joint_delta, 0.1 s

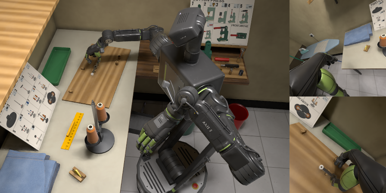R joints -45 53 50 105 52 -60 21, 294 -614 105, -1 0 -100, 84 -54 -1, 35, tips 15 22 124, 24 72 125, 6 72 126, -10 40 66, -21 39 60. L joints 124 70 -74 129 98 -100 60, 341 256 448, 0 -1 -100, -100 0 0, 96, tips 15 12 123, 21 -106 124, 4 -106 125, -13 -107 122, -28 -104 102. Torso joints 467. Base. Camera 633 724 1311, -31 -58 -75, -89 45 2

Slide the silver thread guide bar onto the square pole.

R511488496452482523499501t500500500i500500500m500500500r500500500l500500499 B500500500
